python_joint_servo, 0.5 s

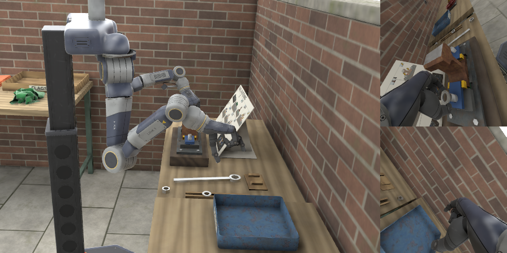R joints 83 17 -36 119 38 -78 -36, 423 -436 291, 34 -23 -91, 94 4 34, 53, tips 15 0 124, 15 93 126, 6 43 74, -10 41 66, -21 39 60. L joints 61 42 -55 72 70 -86 -87, 502 322 144, 16 4 -99, -26 97 -1, 19, tips 15 -23 125, 15 -71 126, 6 -44 68, -10 -41 61, -22 -40 55. Torso joints 681. Base. Camera -33 -1515 820, 26 90 -36, 96 -26 5
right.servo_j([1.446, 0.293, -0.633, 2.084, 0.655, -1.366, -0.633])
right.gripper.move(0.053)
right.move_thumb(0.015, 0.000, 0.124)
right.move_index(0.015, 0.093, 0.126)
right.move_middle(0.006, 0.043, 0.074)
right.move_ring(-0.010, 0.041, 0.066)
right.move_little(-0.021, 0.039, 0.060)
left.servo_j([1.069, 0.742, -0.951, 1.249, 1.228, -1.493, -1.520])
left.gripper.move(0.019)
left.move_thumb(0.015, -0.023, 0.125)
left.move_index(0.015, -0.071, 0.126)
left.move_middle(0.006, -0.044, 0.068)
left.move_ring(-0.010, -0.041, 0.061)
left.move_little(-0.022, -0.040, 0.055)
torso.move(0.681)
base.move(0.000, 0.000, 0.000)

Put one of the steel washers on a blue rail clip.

left.servo_j([1.079, 0.727, -0.956, 1.253, 1.220, -1.490, -1.529])
left.gripper.move(0.004)
left.move_thumb(0.015, -0.029, 0.124)
left.move_index(0.015, -0.065, 0.125)
